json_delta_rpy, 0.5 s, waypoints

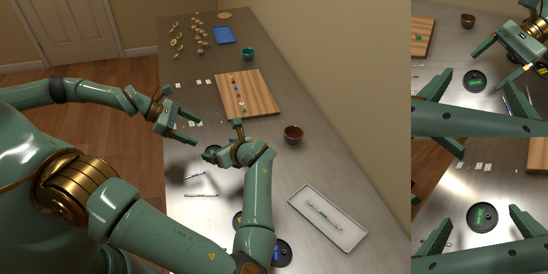R 453 -325 49, 40 70 -59, 87 -50 -1, 97. L 447 -248 108, 29 -79 -54, -94 -35 0, 88. Camera -55 -570 691, 60 34 -72, 44 -90 -6

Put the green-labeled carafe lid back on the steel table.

{"right": {"position": {"x": 4.7, "y": 9.1, "z": -13.1}, "rotation": {"roll": 0.4, "pitch": -0.1, "yaw": 0.0}, "grip": 0.81}, "left": {"position": {"x": 0.0, "y": 0.0, "z": -0.1}}}
